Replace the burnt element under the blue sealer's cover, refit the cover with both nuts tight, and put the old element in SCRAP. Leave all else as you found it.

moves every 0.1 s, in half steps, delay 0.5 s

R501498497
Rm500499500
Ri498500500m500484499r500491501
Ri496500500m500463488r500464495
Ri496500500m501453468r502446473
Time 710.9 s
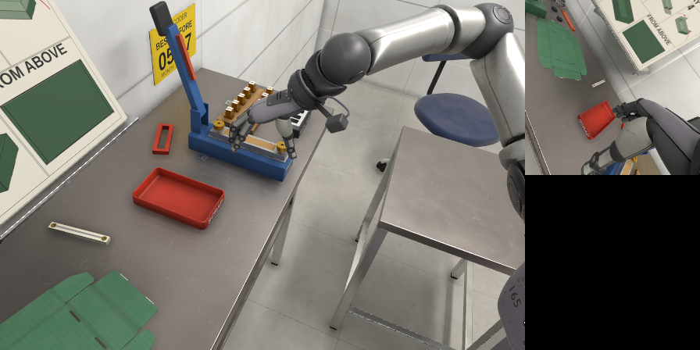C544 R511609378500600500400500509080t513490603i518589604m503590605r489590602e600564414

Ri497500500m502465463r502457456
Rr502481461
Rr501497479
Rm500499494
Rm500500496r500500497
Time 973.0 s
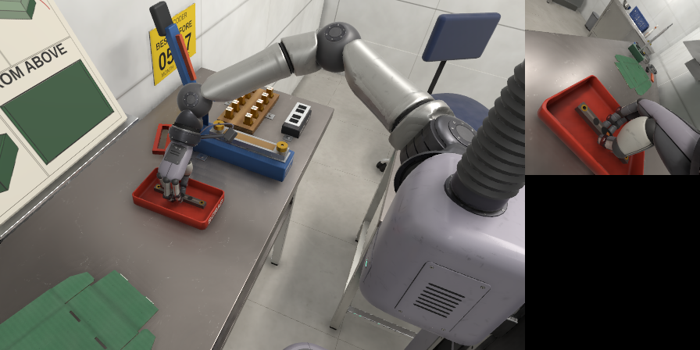C544 R471658394500600500463500407009t513526604i520548605m505548605r491536548e543583426

Rt500493500i500510500m500510500r500499504
Rt500496500r500499505
Rr500499505
Rr500499504
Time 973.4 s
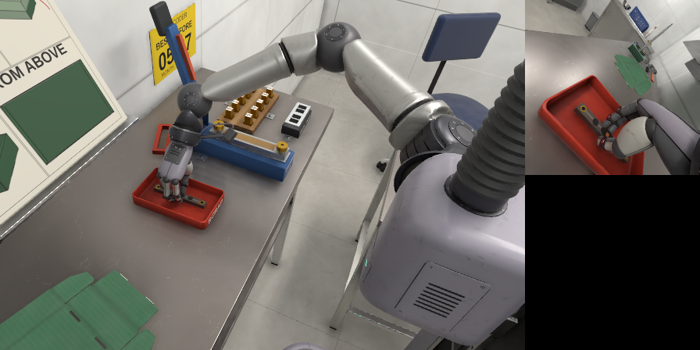C544 R471658394500600500463500407013t513524604i520550606m506550606r491536548e543583426

hold
hold
R501486497
R501466497
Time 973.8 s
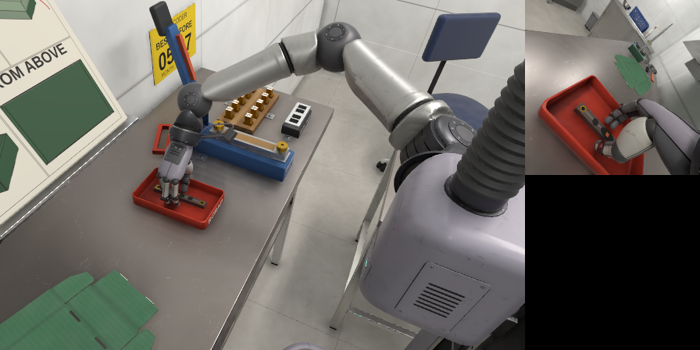C544 R471658394500600500463500407030t513517604i520560606m506560606r491535551e543583426

R505436496
R511406495
R525384488
R544376481
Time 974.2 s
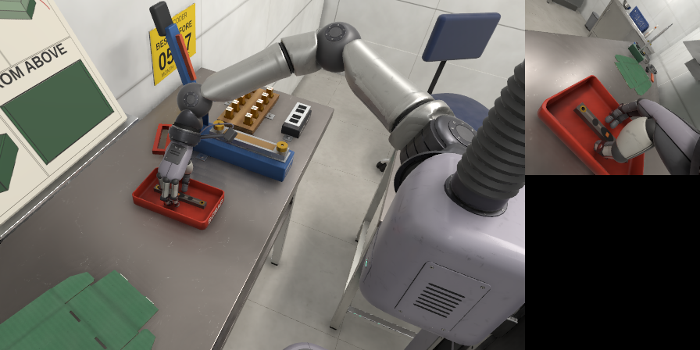C544 R471658394500600500463500407031t513517604i520561606m506561606r491534555e543583426

R557386475
R560404473
R551432477
R532460484
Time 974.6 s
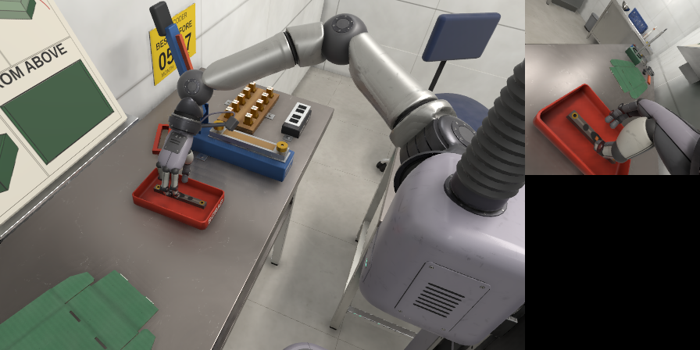C544 R472648394500600500463500407031t513517604i520561606m506561606r491534555e545579426

hold
hold
hold
hold
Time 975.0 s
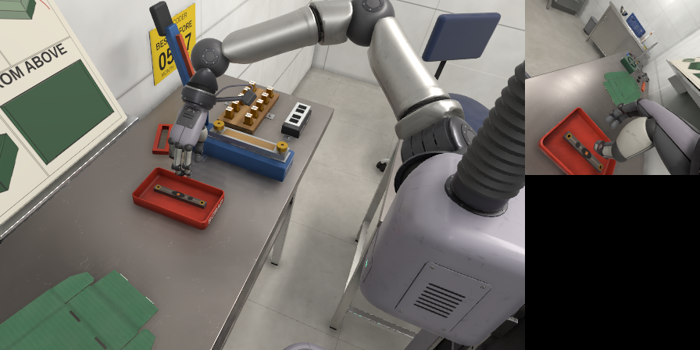C544 R481630390500600500463500407031t513517604i520561606m506561606r491534555e557568428

hold
hold
hold
hold
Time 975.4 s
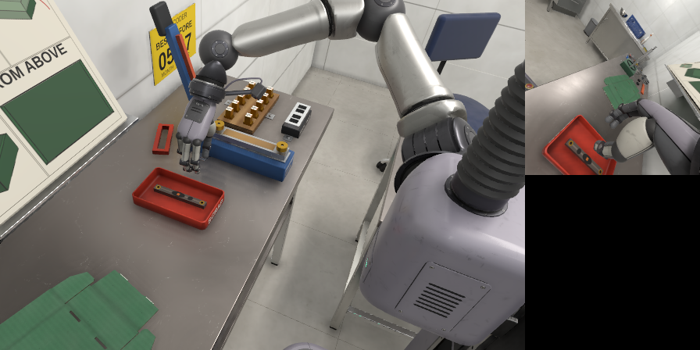C544 R483628389500600500463500407031t513517604i520561606m506561606r491534555e558567428

hold
hold
hold
hold
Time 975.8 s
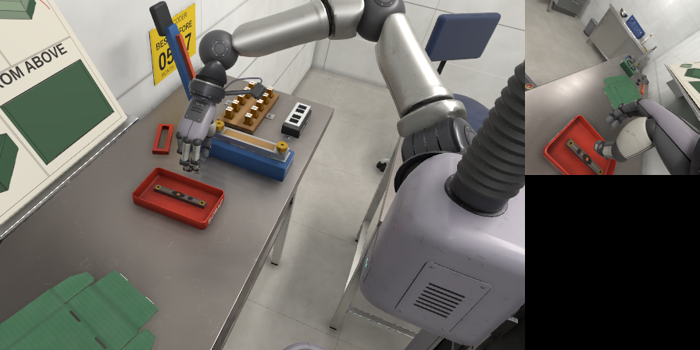C544 R483628389500600500463500407031t513517604i520561606m506561606r491534555e558567428

hold
hold
hold
hold
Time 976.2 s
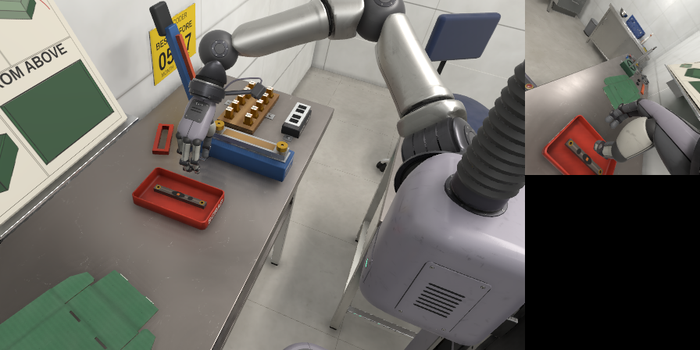C544 R483628389500600500463500407031t513517604i520561606m506561606r491534555e558567428

done
